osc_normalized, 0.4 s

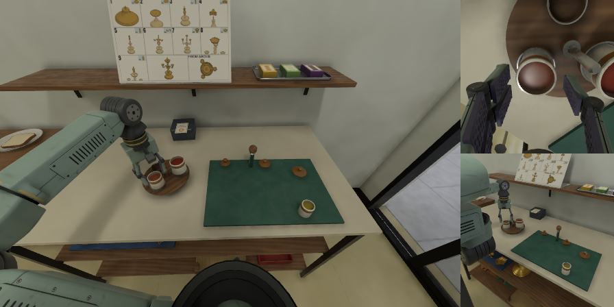R 604 303 107, 0 0 -100, 74 -67 0, 62. Base. Camera 239 5 554, 73 4 -68, 6 -100 0

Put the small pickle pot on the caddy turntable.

[-0.064, -0.472, 0.093, 0.000, 0.000, 0.000, 0.02, 0.000, 0.000, 0.000]
